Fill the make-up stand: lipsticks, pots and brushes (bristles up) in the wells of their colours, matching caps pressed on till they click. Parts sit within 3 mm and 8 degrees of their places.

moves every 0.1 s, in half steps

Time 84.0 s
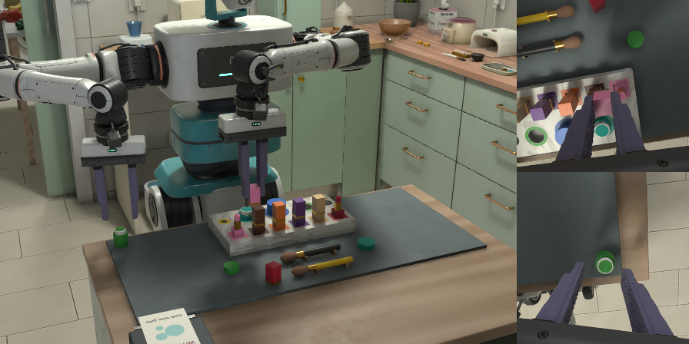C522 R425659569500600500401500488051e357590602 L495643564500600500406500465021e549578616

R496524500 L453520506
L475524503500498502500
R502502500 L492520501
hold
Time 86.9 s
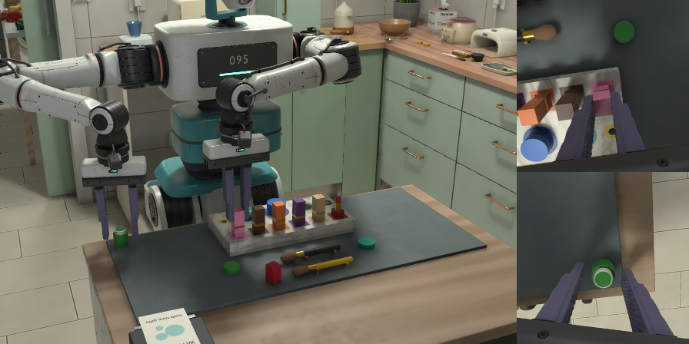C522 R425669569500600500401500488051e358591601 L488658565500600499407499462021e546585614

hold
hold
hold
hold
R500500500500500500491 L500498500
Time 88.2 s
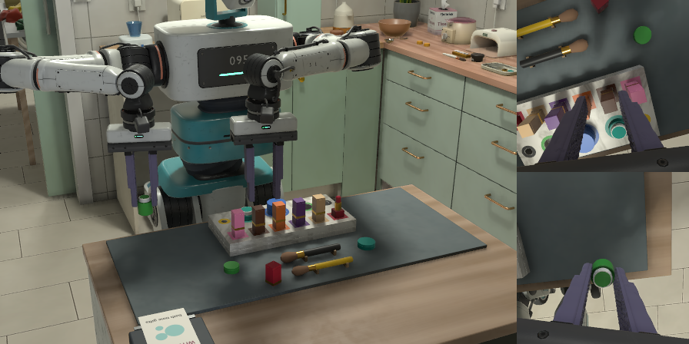C522 R441651573499600500401499488030e368581590 L505645565500600499402500480054e559579619

R599486532e584460440 L609502501502536500500e575506531
R601494531e590464445 L609502499500536500500
R601498531e597472450 L609504499500536498500
R601500531e602474458 L609510501500536498500
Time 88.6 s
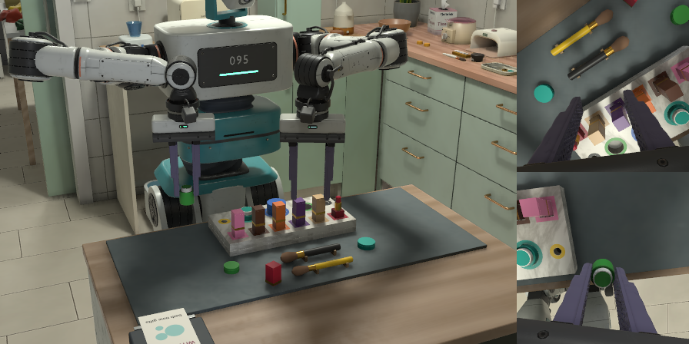C522 R463649580499600500401499488030e389573577 L529646565499600499400500507056e574580626

R601500531e605478467 L607522499500536500500
R601500531e604482475 L603532499500534500500
R601500531e605486483 L587548501500528498500
R599500530e606490491 L568560500500522498500
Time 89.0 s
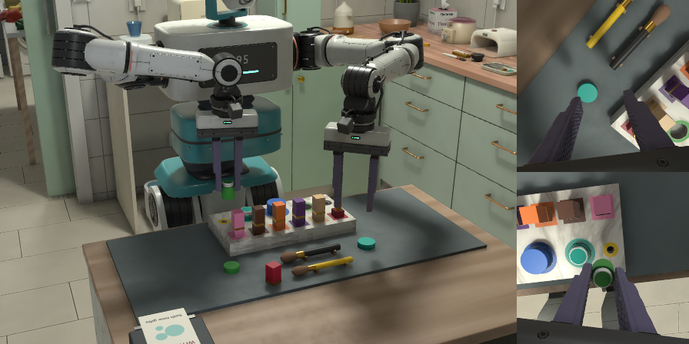C522 R485649587499600500401499488030e413569572 L551653565499600500405499532056e585585633

R599500532e603494499 L542562499500514498500
R601500531e602498507 L522556499500508500500
R599502530 L506540499
R597504530 L502524500
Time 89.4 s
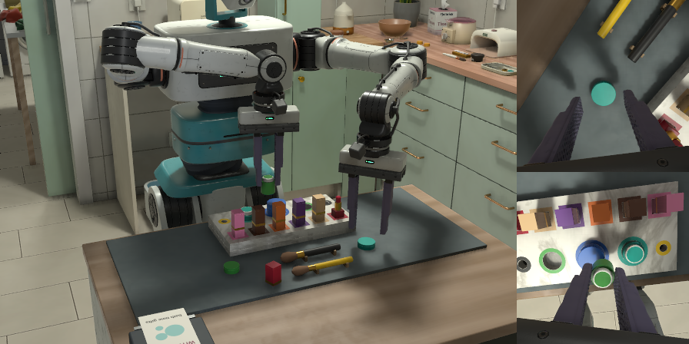C522 R507649594499600500401499488030e437568573 L557665565499600500408499539056e587591634

R591514527 L500510500
R580526524
R554536517
R531540508
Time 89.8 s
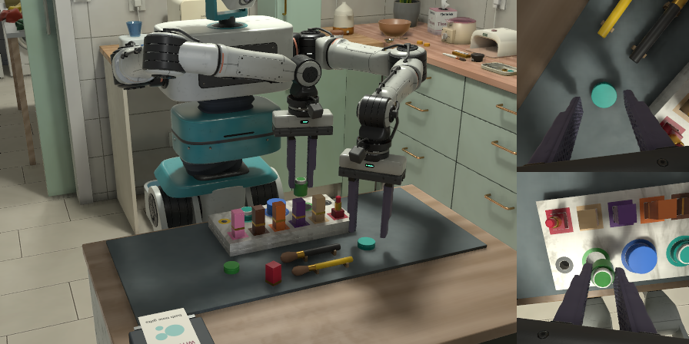C522 R524654600499600500401499488030e454573577 L558666565499600500408499539056e587592634

R514534502
R502522500
R498510498
hold
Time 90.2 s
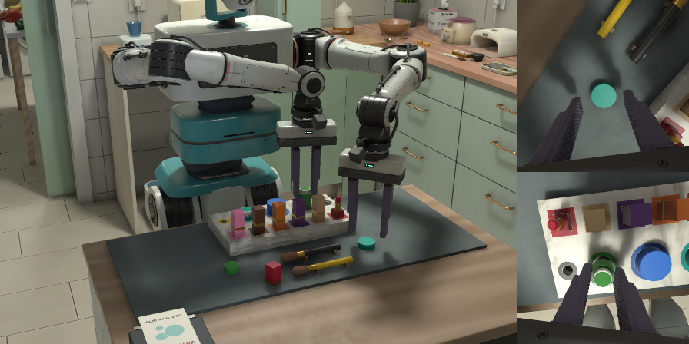C522 R526660600500600500401500488030e456575577 L557666565499600500408499539056e587592634

hold
hold
R500504500 L498504500
R500508500 L498508502
R500510500 L498516502
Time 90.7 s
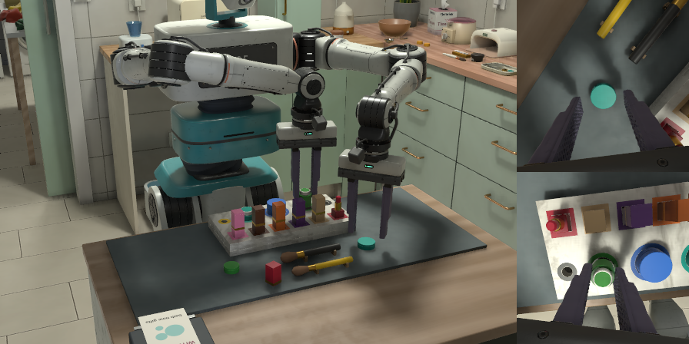C522 R526661600500600500401500488030e456576577 L557667565499600500408499539056e587592634

R500510502 L500520502
R500516502 L500520500
R500520500 L500518498
R500520498 L500516500
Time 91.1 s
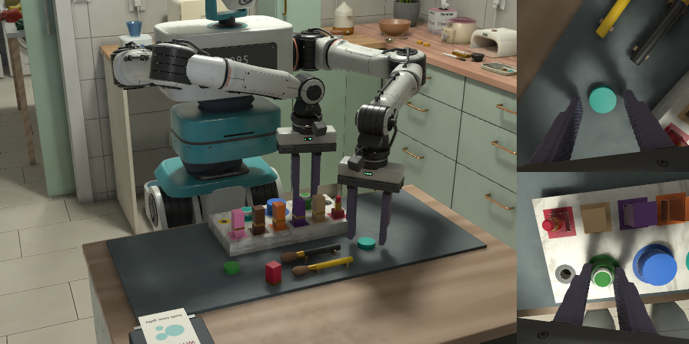C522 R526664600500600500401500488030e457578577 L557671565499600500408499539056e587594634

R500516498e502502500 L500512500
R500510500
hold
hold
R498502502500500500513 L500500500500500500466
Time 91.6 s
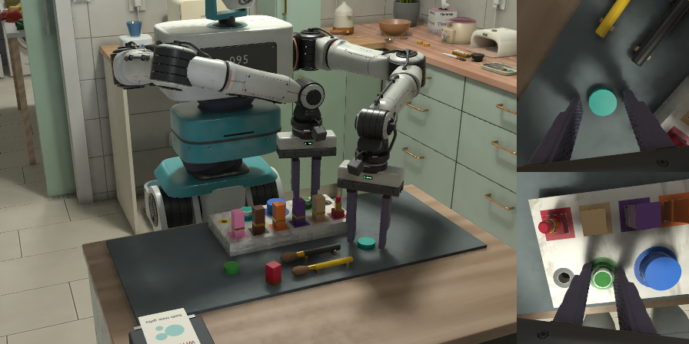C522 R526666600500600500401500488030e457578577 L557673565499600500408499539056e587595634

hold
hold
hold
hold
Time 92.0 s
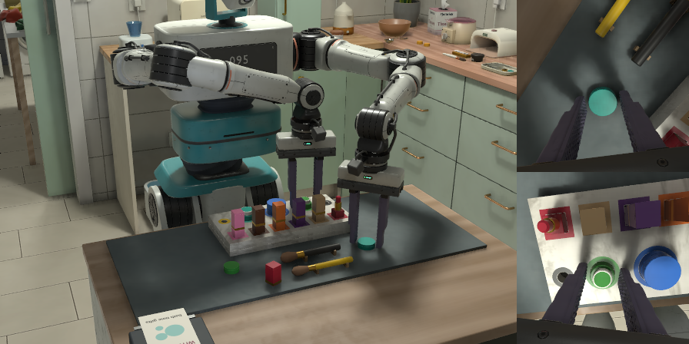C522 R526666600500600500401500488043e457578577 L557673565499600500408499539037e587595634

hold
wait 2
R500494498
R500482498
R499464494500502500500
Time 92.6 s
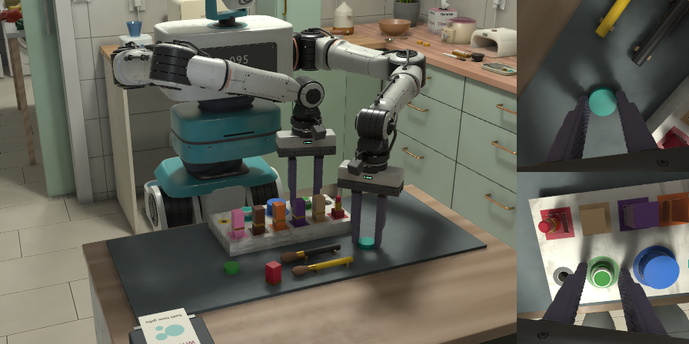C522 R526665600500600500401500488043e457577577 L557673565499600500408499539037e587595634

R498442488500504500500
R494430471500512500500
R486430448500520500500
R479446427500528500500
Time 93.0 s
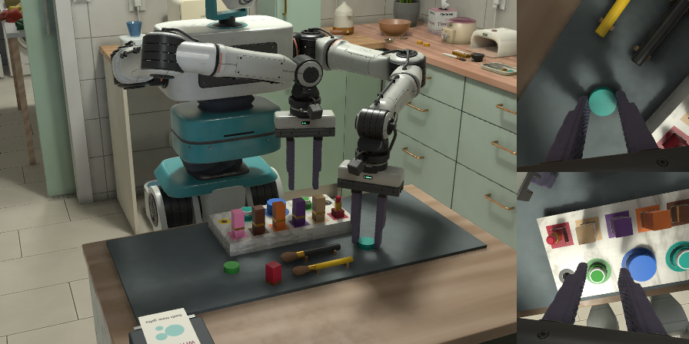C522 R524651593500600500400500497043e452571576 L557672565499600500408499539037e587595634

R476468414500534500500
R475486408500536500500
R475496406500536500500
R475500408500536502500e479502493 L500492500
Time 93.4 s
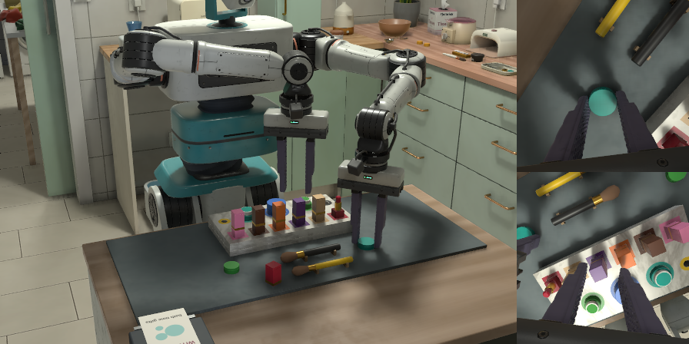C522 R519646573501600500403501523043e443571573 L557673565499600500408499539037e587595634

R475502408500536502500e487504494 L500482500
R475502408498536500500e485510492 L496460501
R473506408498536500500e489512493 L487436504500498500500
R475510408498536500500e497514496 L473422509500494498500
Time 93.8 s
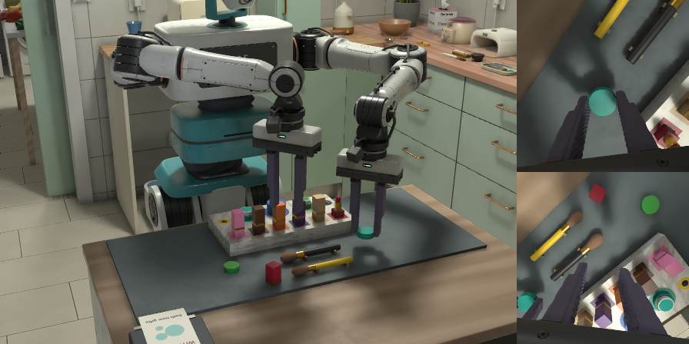C522 R513647553500600501413500549043e441573572 L556664566500600500408500538037e587591634

R477516408498536500500e504518497 L454418514500488500500
R477526412498532500500 L433426522500484500500
R479536423498528500500 L418444528502480500500
R485546442498522500500 L407462531502478500500
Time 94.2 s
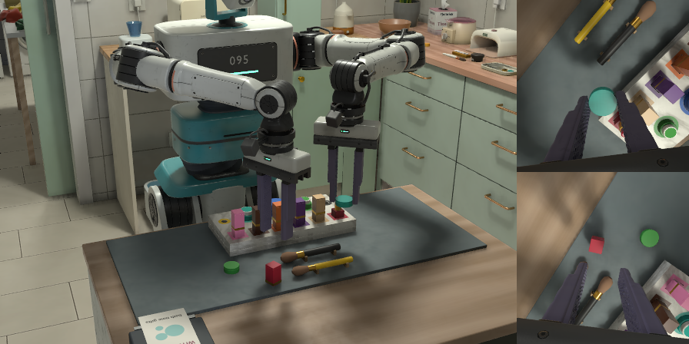C522 R508652534500600501428500569043e442578571 L542648570500600499404501527037e584583633

R492548465498514500500 L401478532502478502500e468478478
R496540483498506500500 L399490532502478502500e463480475
R499528496 L397498534500476500500
R500516500 L397504534500476500500
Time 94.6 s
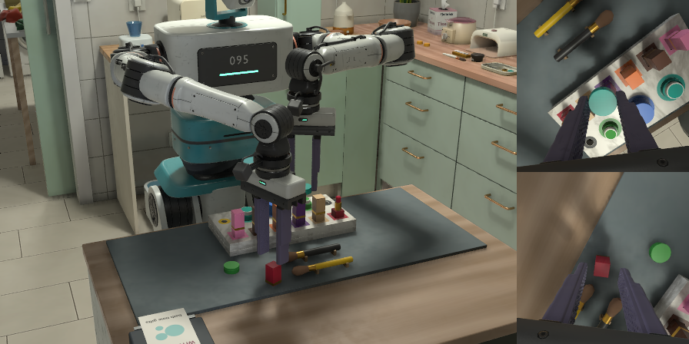C522 R506661530500600500433500574043e444584571 L520645577501600500400501510037e576578627

R500506500500500500500 L397508532500476502500
L404518530500476502500
R502500500 L412528529500480502500
L431536524500484502500
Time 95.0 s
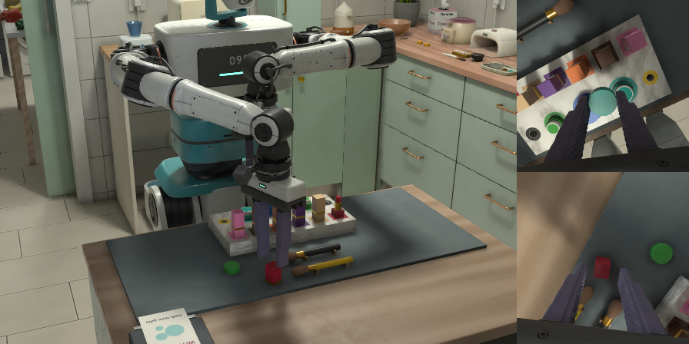C522 R506662529500600500433500574043e444584570 L499649584500600499400500493037e565579621

L456544515500488502500e473512487
L477540505
L492528501
L498516500
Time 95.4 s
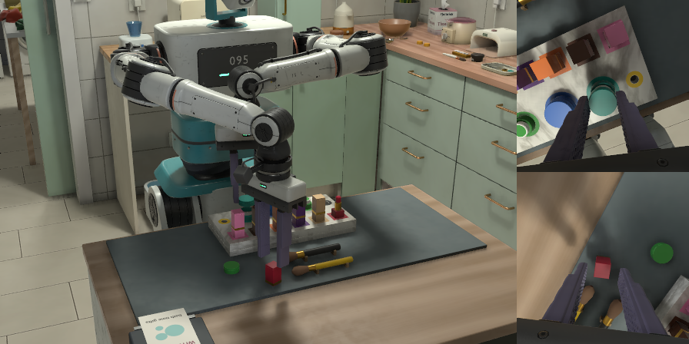C522 R507662530500600500433500574043e444584571 L493657586500600499401500488037e560582619

L500506500
hold
hold
R500502500 L502504500
R500508498 L502508500
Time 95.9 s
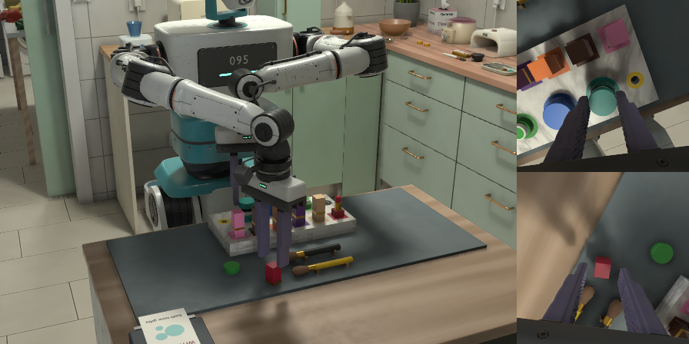C522 R507662530500600500433500574043e444584570 L493658586500600499401500488037e561582619

R500514498 L500510500
R500518500 L500512500
R500520500 L500520500
R500522500 L500528500
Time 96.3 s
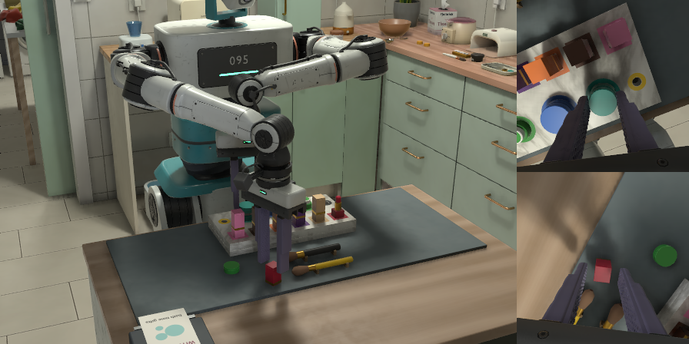C522 R506665529500600500433500574043e445586570 L493661586500600499401499488037e561584618

R500522500 L500530500
R500520500 L500536500
R500516498 L500538500
R500512498
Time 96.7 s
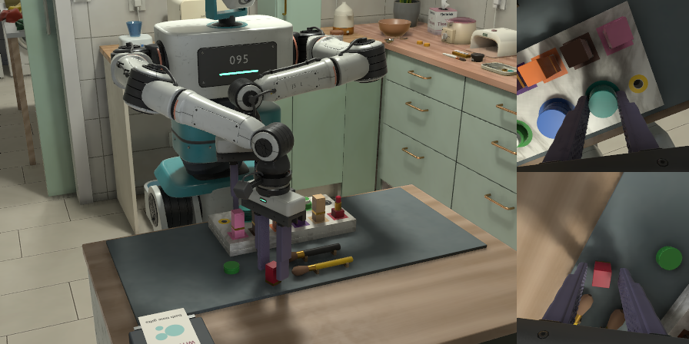C522 R506669530500600500433500574043e445588570 L493663586500600499401500488038e560586618

L502516502
R500502498 L502500502
L502486502
L500474502
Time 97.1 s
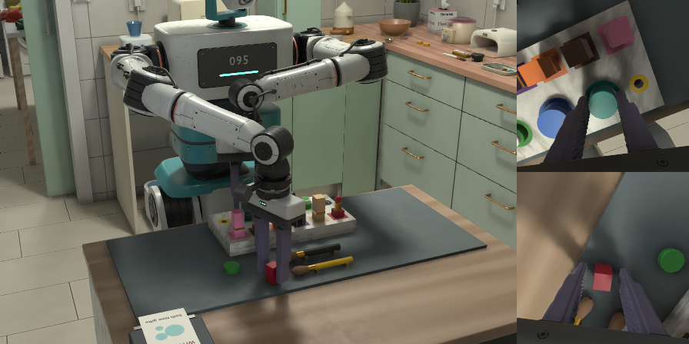C522 R506670529500600500433500574043e445589570 L493663586500600499401499488037e561585618

L500478500
hold
hold
hold
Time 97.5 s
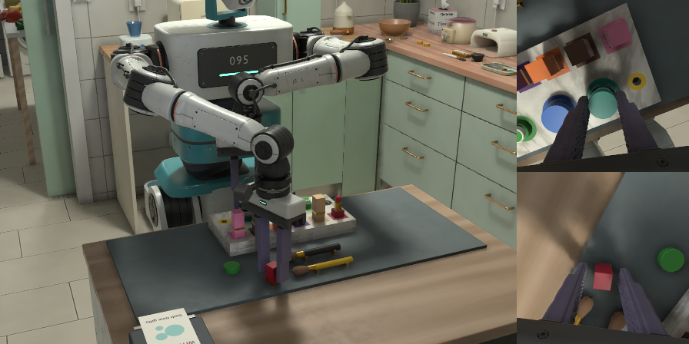C522 R507670529500600500433500574043e445589570 L493660586500600499401500488037e561584618

L498510500
L498518500
L498516500
L500510500500500500512
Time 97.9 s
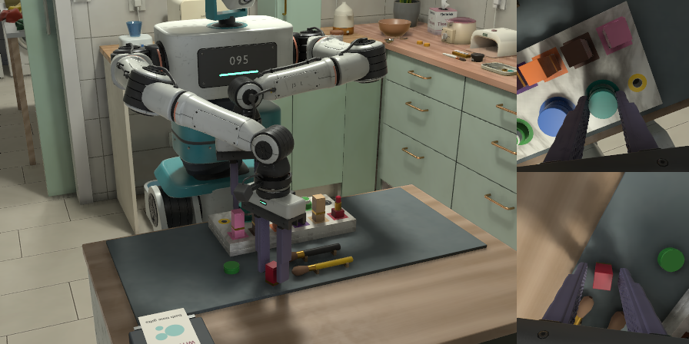C522 R507670529500600500433500574043e445589570 L492662586500600499401500488037e560585618

hold
hold
hold
hold
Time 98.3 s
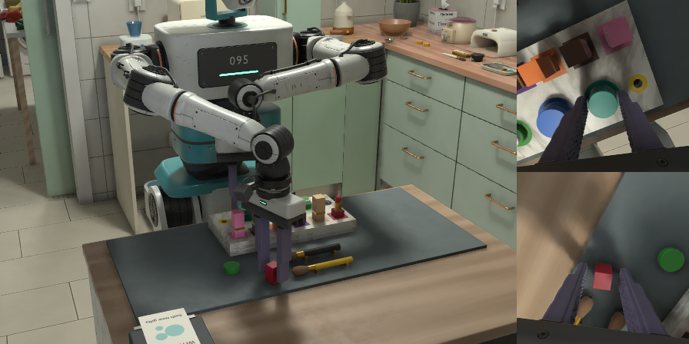C522 R507670529500600500433500574043e445589570 L493663586500600499401499488049e560586618

hold
hold
L500492500
L500482500
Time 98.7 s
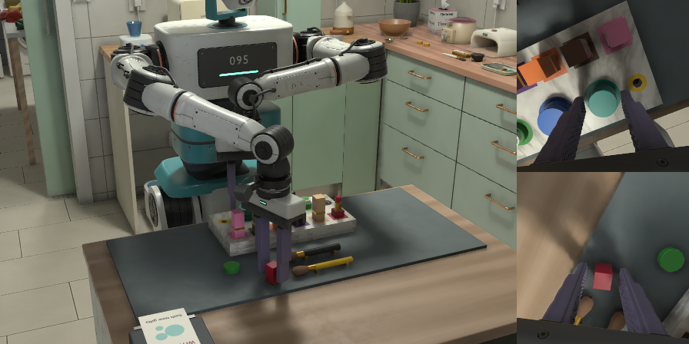C522 R507670529500600500433500574043e445589570 L493662586500600499401499488049e560586618

L500478500
L500480500e498482502
L500488500
hold
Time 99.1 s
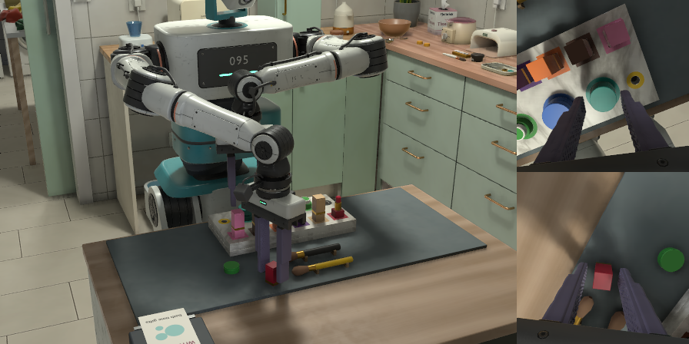C522 R507670529500600500433500574043e445589570 L493658586500600499401500488049e560583618

hold
L500500500500500500465
hold
hold
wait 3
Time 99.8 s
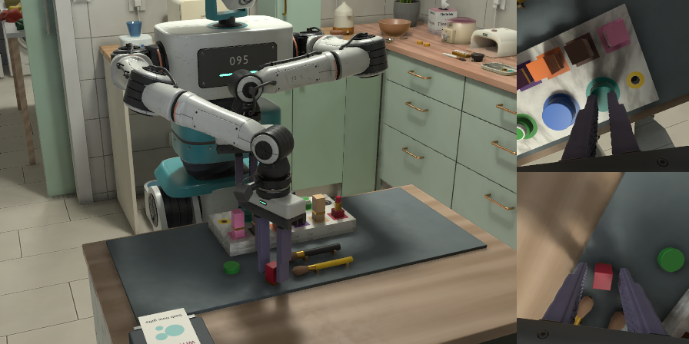C522 R507670529500600500433500574043e445589570 L493658586500600499401500488014e561583618

hold
hold
L500506500
L500516500
L500526500
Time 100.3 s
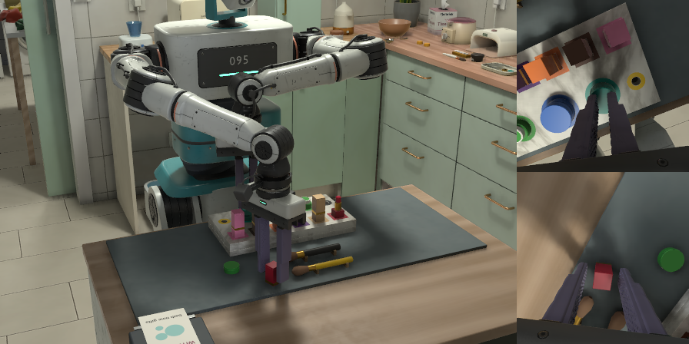C522 R507670529500600500433500574043e445589570 L493660586500600499401499488014e560583618

L500532500
L500538500
L502540500
L502532500
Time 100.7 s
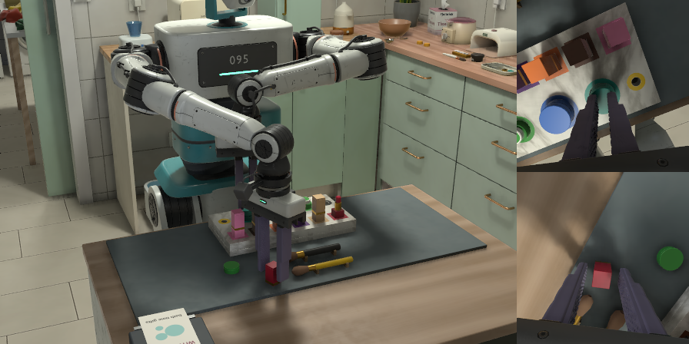C522 R507670530500600500433500574043e445589570 L492661586500600499401499488014e560584618

L502520500
L502506500
L502492500
L500486500500500500535
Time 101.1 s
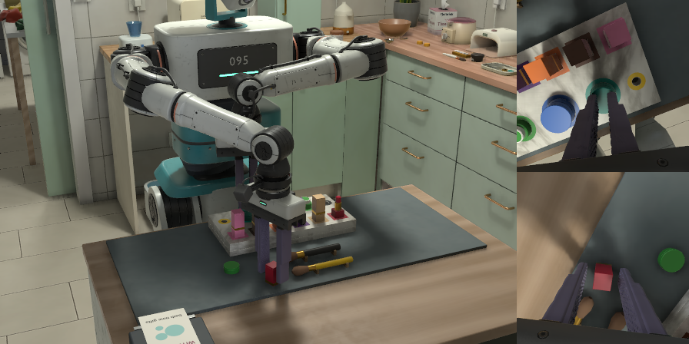C522 R506670529500600500433500574043e445589570 L493659586500600500401500488014e560584618

L500488500
L500494500
L500498500
hold
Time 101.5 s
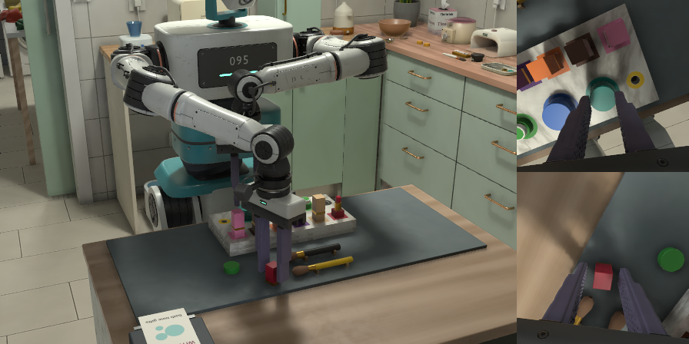C522 R507670529500600500433500574043e445589570 L493658586500600500401500488044e560583618

hold
hold
hold
L500506500
L500516500
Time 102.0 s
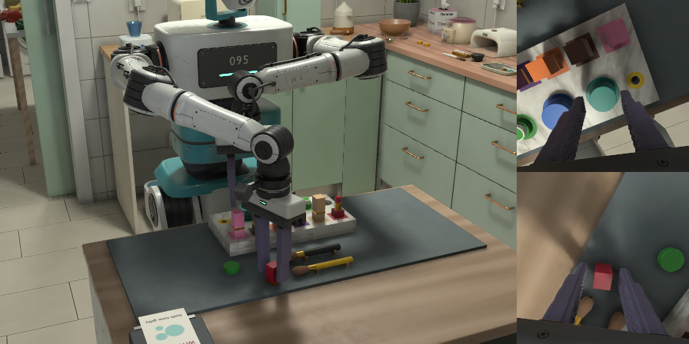C522 R506670529500600500433500574043e445589570 L493659586500600500401500488049e560583618

L500520500
L500516500
L500510500
hold
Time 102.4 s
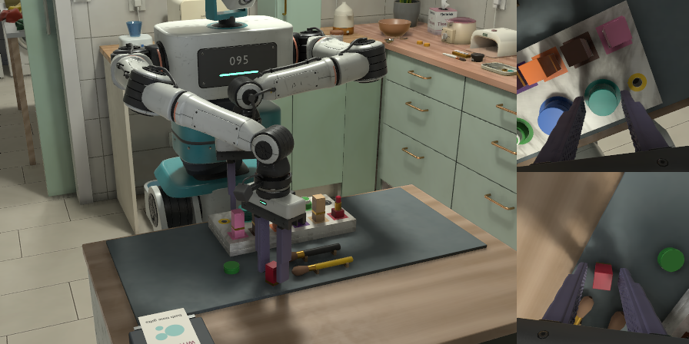C522 R507670529500600500433500574043e445589570 L493662586500600500401500488049e560585618

hold
L500500500500500500474
hold
hold
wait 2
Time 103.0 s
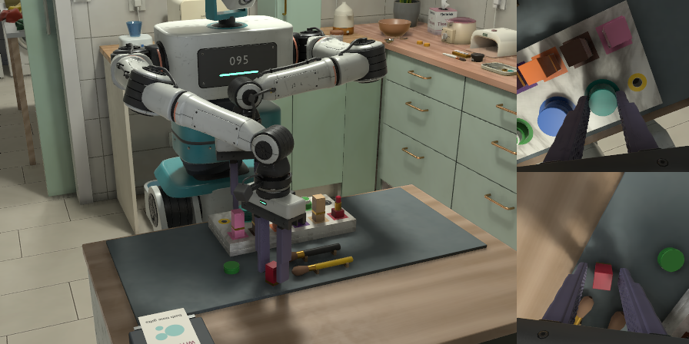C522 R507670529500600500433500574043e445589570 L492662586500600500401500488037e560585618

hold
L500498500
L500492500
L500488500
L500492500
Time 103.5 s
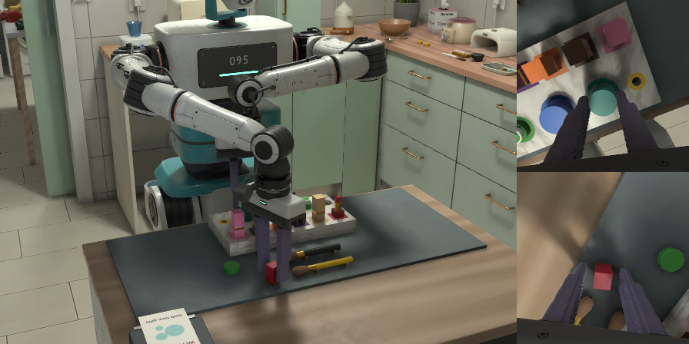C522 R507670529500600500433500574043e445589570 L493661586500600500401500488037e560585618

hold
hold
L500506500
L500514500500500500518
L500512500
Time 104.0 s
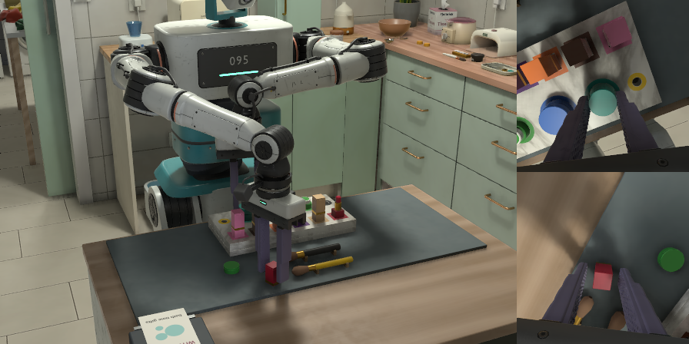C522 R507670529500600500433500574043e445589570 L493662586500600500401500488037e560585618

hold
hold
hold
hold
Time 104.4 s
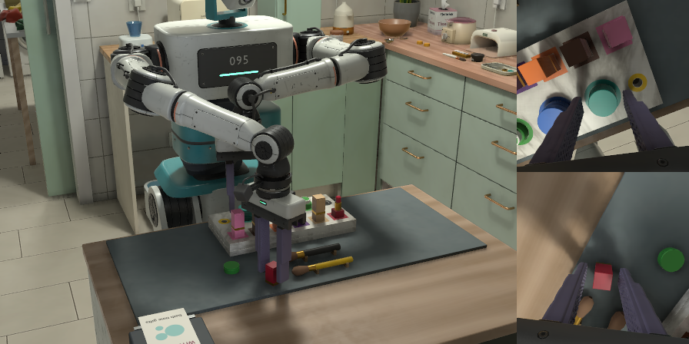C522 R507670529500600500433500574043e445589570 L493662586500600500401500488055e560586618

L500498500
L502488500
L506476501e505480505
L521466509
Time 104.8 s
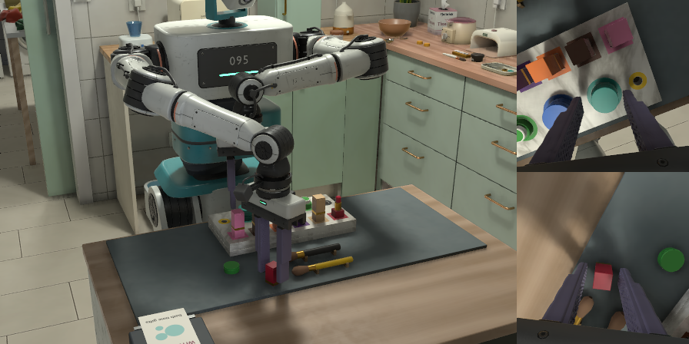C522 R506670529500600500433500574043e445589570 L494659587500600499401500488055e561584618

L538462517
L558478523
L569502529
L556524523
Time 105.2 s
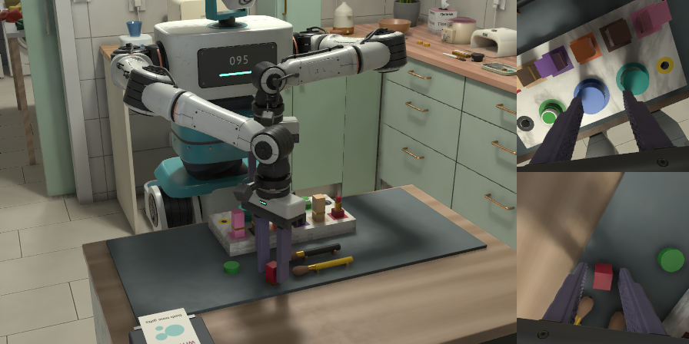C522 R507670529500600500433500574043e445589570 L506656592499600499401499488055e572581624

L533536514
R500500500 L513532506
L504522500
hold
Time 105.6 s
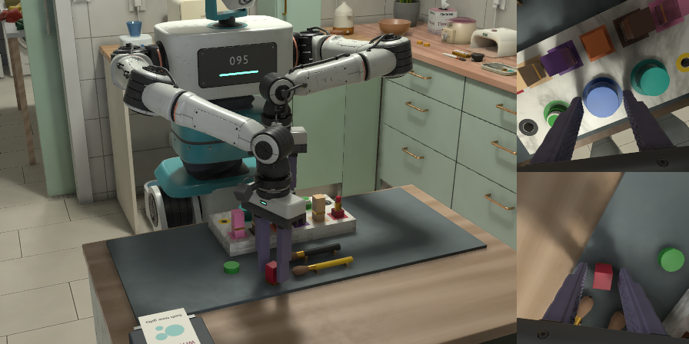C522 R507670529500600500433500574043e445589570 L509662593500600500401500488055e576585626

hold
L500500500
L500500500500500500474
hold
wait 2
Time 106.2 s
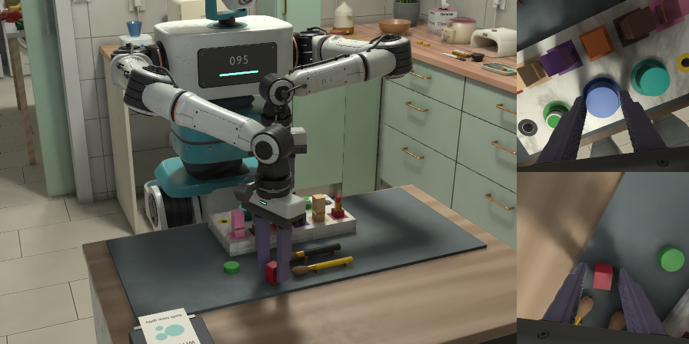C522 R507670529500600500433500574043e445589570 L509662593500600500401500488043e576585626

hold
hold
L500496500
L500490500
L500488500
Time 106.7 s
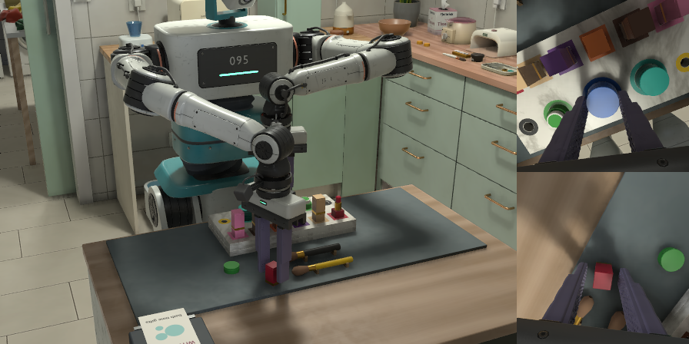C522 R507670529500600500433500574043e445589570 L509661593500600500401500488043e576584626

hold
hold
hold
L500508500
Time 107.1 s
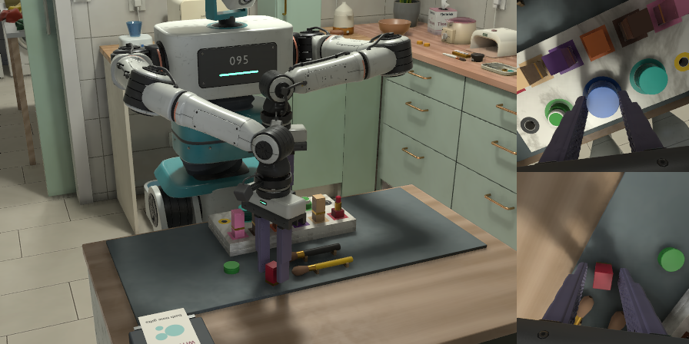C522 R507670529500600500433500574043e445589570 L509661593500600500401500488043e576584626

R500500500500500500465 L500514500500500500512e496502498
L500512500e500498500
hold
L500502500
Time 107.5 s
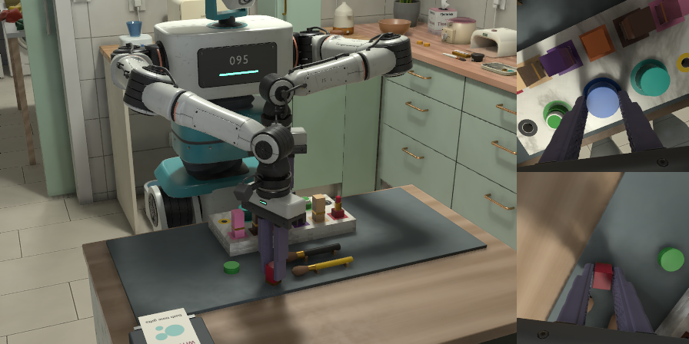C522 R507670529500600500433500574022e445589570 L509662593500600499401500488047e576584626

hold
hold
R500500500 L500498500
R500490500 L500490500
R502474502 L498478502498500500500
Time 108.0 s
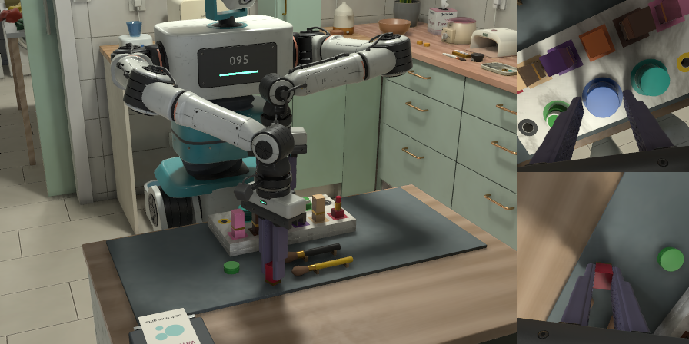C522 R507669529500600500433500574021e445588570 L509662593500600500401500488055e576584626

R505452509 L493462509492506499500
R512434520500502500500 L486452516486512500496
R524426537500506500500 L481456524480516500500
R535430557500510500500 L476464527476520499500
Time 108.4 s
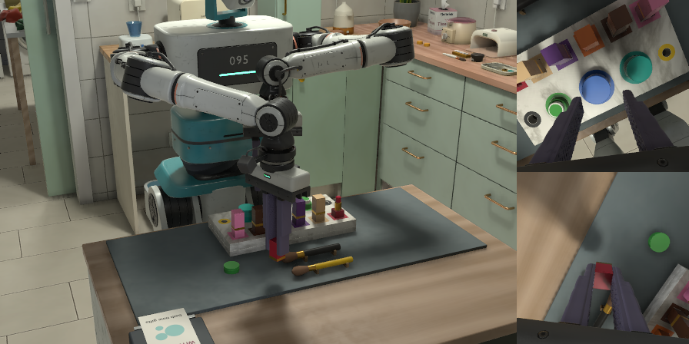C522 R510656534500600500434500575021e444581571 L506653596499599490400499496055e577578628

R543444572500512500500 L476470527476520501500
R551460579502514500500 L479476526480518501500
R554474583502516500500 L483482520484514500500
R554484585500516500500e536474521 L486486514488512501500
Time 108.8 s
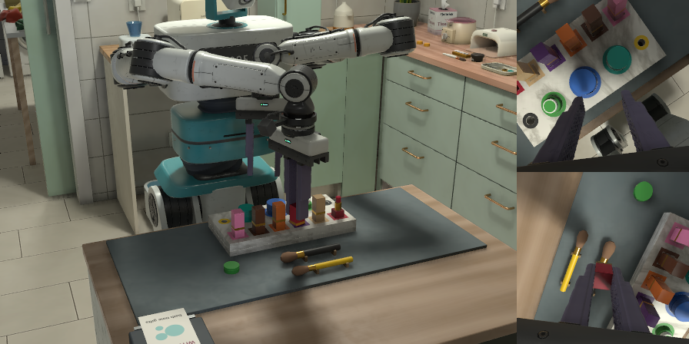C522 R520647551500600500443500582021e449574574 L502647602497596474400499509051e578573630

R554488587500514500500 L489490511492508501500
R554492587502514500500 L493494507494504499500
R556494588502516500500
R556494586500516498500
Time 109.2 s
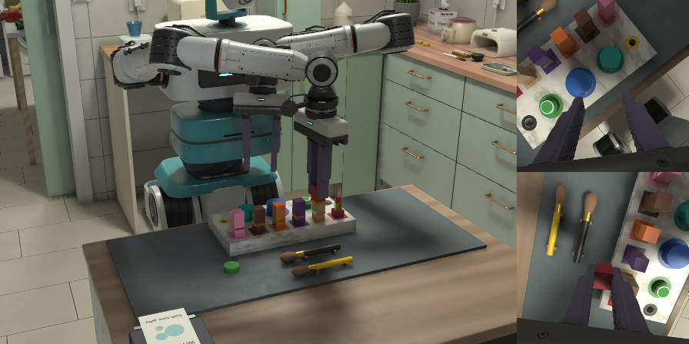C522 R532645570500600500453500588021e458570580 L500646603496595469401500513051e577572630

R551496579500514498500
R543500572500512500500
R535510555500510500500
R526520537500506498500
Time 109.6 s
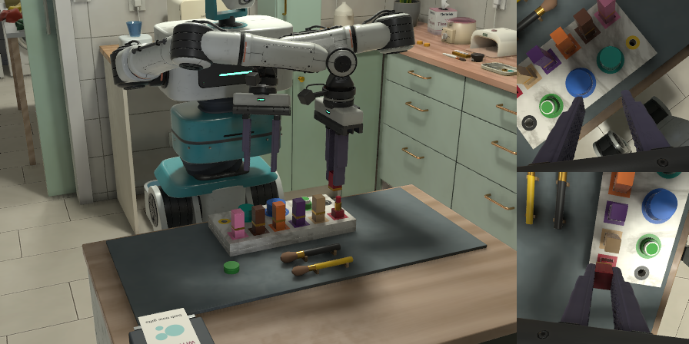C522 R542645585500600500461500592021e468569586 L500646604496595469401500513051e577572630

R512522518
R503518504
R500510500
hold
